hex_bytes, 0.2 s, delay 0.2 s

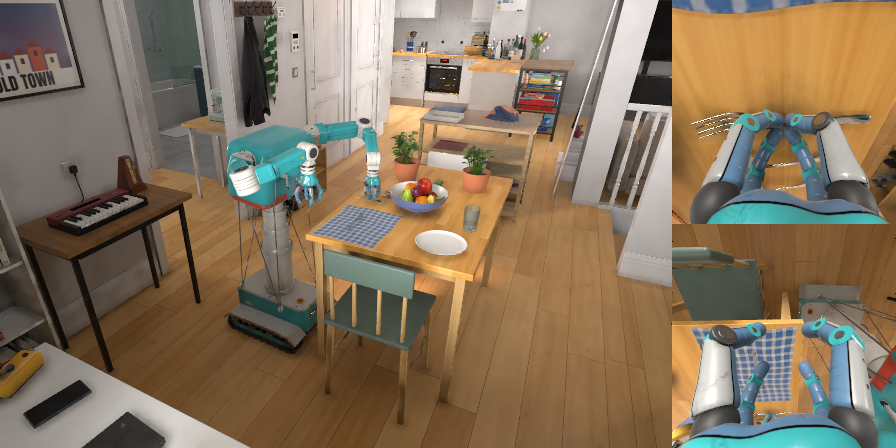R -117 734 1662, 0 100 0, -29 0 96, 55, tips 0 -34 123, 34 0 123, 0 34 123, -34 0 123. L 185 913 2102, 0 100 -1, -95 0 -31, 8, tips 0 11 121, 10 0 122, 0 -11 121, -10 0 122. Base. Camera 931, 0 45 89, 100 1 0

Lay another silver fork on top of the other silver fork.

8008008008008008008FA8008008008008008008008008008008008007E981775D800800800FFF800800800800800800800800800800800800800800800
